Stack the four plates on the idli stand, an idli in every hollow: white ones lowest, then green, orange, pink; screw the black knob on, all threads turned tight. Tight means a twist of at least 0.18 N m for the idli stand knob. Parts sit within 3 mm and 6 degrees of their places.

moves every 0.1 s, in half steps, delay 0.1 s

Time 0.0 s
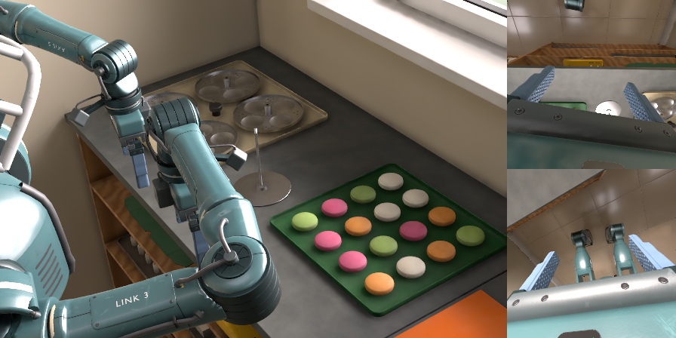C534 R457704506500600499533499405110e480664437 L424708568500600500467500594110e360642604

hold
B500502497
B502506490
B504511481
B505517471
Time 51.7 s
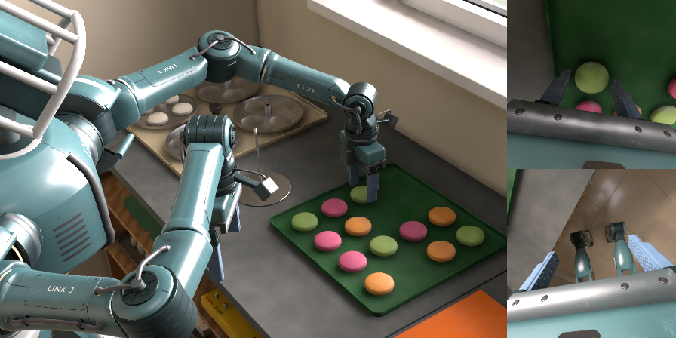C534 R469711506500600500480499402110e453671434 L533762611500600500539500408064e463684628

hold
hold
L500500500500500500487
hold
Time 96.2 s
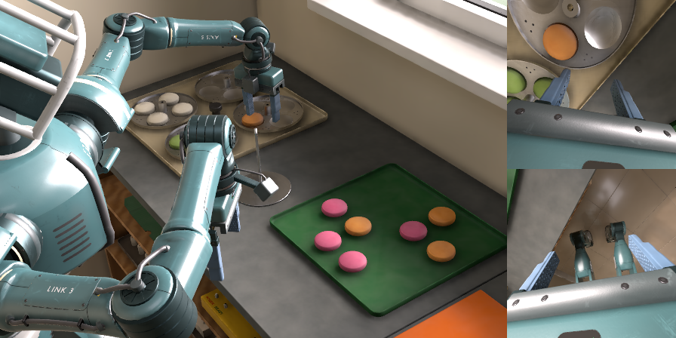C534 R469711506500600500480499402110e453671434 L484753675500600501579500439064e414681654

L548502401500516500500
L548502399500516500500
L548502399498516499500
L550502402498516499500
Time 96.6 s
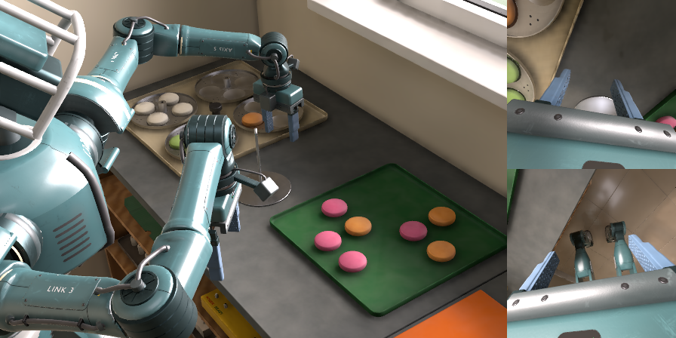C534 R469711506500600500480499402110e453671434 L493753656500600501572500431064e419683654

L548500401499514502500
L548502399499514502500e559522483
L548502401498516499500e562516480
L547500403498516499500
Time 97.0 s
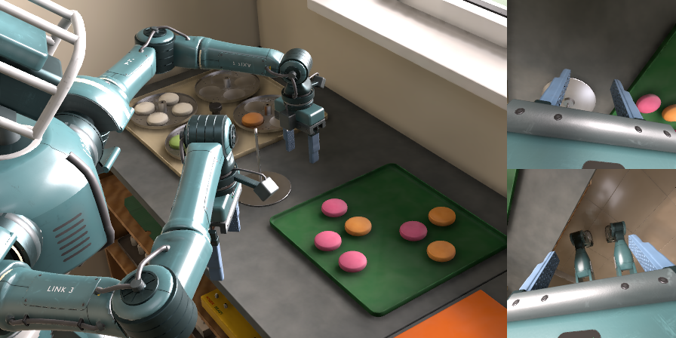C534 R469711506500600500480499402110e453671434 L505753631500600500563500422064e434689649

L548500399500516500500
L548502399500516500500
L548502401500518500500
L547504403500518500500
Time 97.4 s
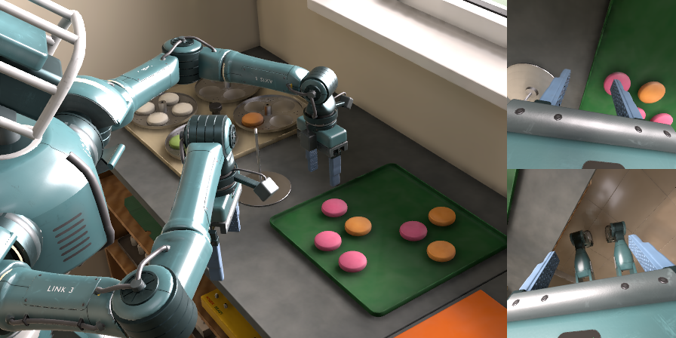C534 R469711506500600500480499402110e453671434 L516753609500600500552500415064e449693641

L547510403498516499500
L544516406498512499500
L536518423500510500500
L526514445500508500500
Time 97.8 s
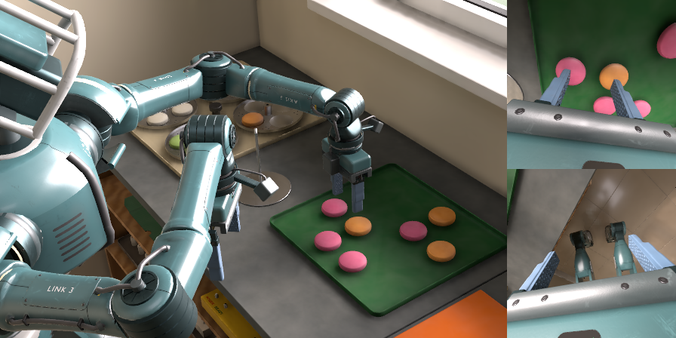C534 R469711506500600499480499402110e453671434 L525755588500600500542500409064e463697628

L514508473
hold
hold
hold
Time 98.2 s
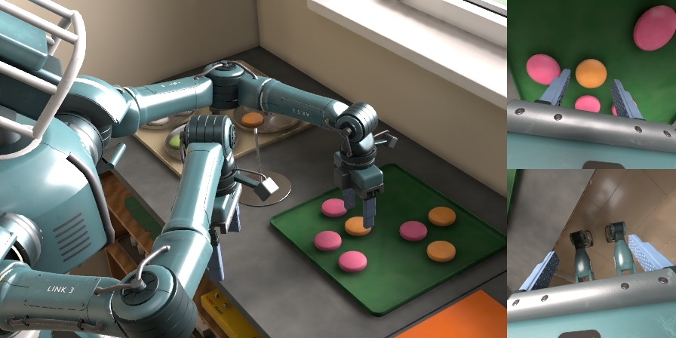C534 R469711506500600500480499402110e453671434 L528757583500600500540500408064e465698625

L498518499
L498532499
L498530499
L500520500
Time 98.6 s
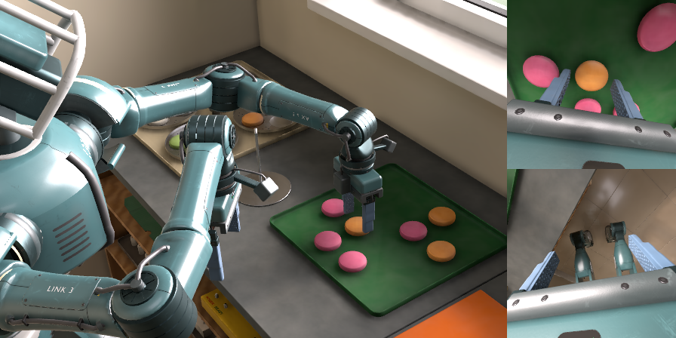C534 R469711506500600500480499402110e453671434 L528760583500600500540500408064e465699625

hold
hold
hold
L499500502500500500486
hold
